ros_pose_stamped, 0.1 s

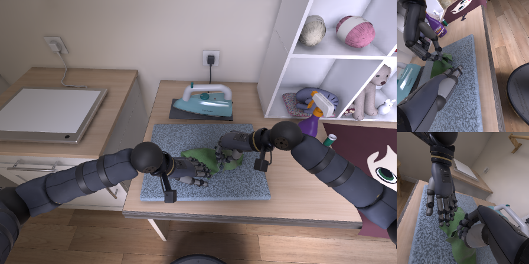R 455 -84 843, -2 17 -98, 53 84 14, 0, tips 16 44 122, 23 56 125, 5 55 125, -10 43 56, -22 41 51. L 383 52 792, -8 15 -98, -46 87 18, 29, tips 55 -104 74, 27 -143 97, 4 -153 102, -18 -145 97, -40 -123 85. Base. Head 0 50. Camera 127 0 1378, 64 0 -77, 0 -100 0
right_pose: {position: {x: 0.4553, y: -0.0842, z: 0.8432}, orientation: {x: -0.275, y: -0.957, z: -0.082, w: 0.032}}
right_gripper: {position: 0.0000}
right_thumb: {thumb_x: 0.0159, thumb_y: 0.0444, thumb_z: 0.1223}
right_index: {index_x: 0.0229, index_y: 0.0556, index_z: 0.1253}
right_middle: {middle_x: 0.0046, middle_y: 0.0547, middle_z: 0.1247}
right_ring: {ring_x: -0.0100, ring_y: 0.0429, ring_z: 0.0560}
right_little: {little_x: -0.0217, little_y: 0.0414, little_z: 0.0510}
left_pose: {position: {x: 0.3834, y: 0.0520, z: 0.7916}, orientation: {x: 0.242, y: -0.966, z: -0.085, w: 0.023}}
left_gripper: {position: 0.0292}
left_thumb: {thumb_x: 0.0554, thumb_y: -0.1040, thumb_z: 0.0742}
left_index: {index_x: 0.0269, index_y: -0.1433, index_z: 0.0966}
left_middle: {middle_x: 0.0044, middle_y: -0.1531, middle_z: 0.1023}
left_ring: {ring_x: -0.0178, ring_y: -0.1448, ring_z: 0.0972}
left_little: {little_x: -0.0400, little_y: -0.1225, little_z: 0.0851}
base: {forward: 0.0000, left: 0.0000, turn_left: 0.000}
head: {pan: 0.000, tilt: 0.874}

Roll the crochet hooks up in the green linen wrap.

right_pose: {position: {x: 0.4552, y: -0.0843, z: 0.8434}, orientation: {x: -0.275, y: -0.957, z: -0.082, w: 0.032}}
right_thumb: {thumb_x: 0.0178, thumb_y: 0.0627, thumb_z: 0.1139}
right_index: {index_x: 0.0212, index_y: 0.0443, index_z: 0.1210}
right_middle: {middle_x: 0.0049, middle_y: 0.0446, middle_z: 0.1195}
right_ring: {ring_x: -0.0102, ring_y: 0.0432, ring_z: 0.0558}
right_little: {little_x: -0.0211, little_y: 0.0406, little_z: 0.0517}
left_pose: {position: {x: 0.3835, y: 0.0483, z: 0.7860}, orientation: {x: 0.242, y: -0.966, z: -0.085, w: 0.022}}
left_gripper: {position: 0.0294}
left_thumb: {thumb_x: 0.0555, thumb_y: -0.1039, thumb_z: 0.0742}
left_index: {index_x: 0.0268, index_y: -0.1429, index_z: 0.0968}
left_middle: {middle_x: 0.0045, middle_y: -0.1533, middle_z: 0.1022}
left_ring: {ring_x: -0.0178, ring_y: -0.1447, ring_z: 0.0973}
left_little: {little_x: -0.0394, little_y: -0.1229, little_z: 0.0854}
base: {forward: -0.0001, left: 0.0000, turn_left: 0.000}
head: {pan: 0.000, tilt: 0.872}
